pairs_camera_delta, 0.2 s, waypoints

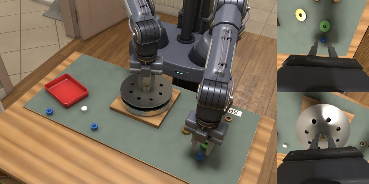R 29 -23 1086, 1 73 69, 99 7 -9, 29. L 191 169 914, 1 72 69, 86 35 -38, 35. Base. Camera 822, -1 -73 -69

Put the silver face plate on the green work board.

R: position x=-2 y=-26 z=-22 rotation rx=+0.1 ry=+0.0 rz=+0.0 grip=-29 | L: position x=+0 y=+0 z=+0 | base forward=+0 left=+0 turn_left=+0.0
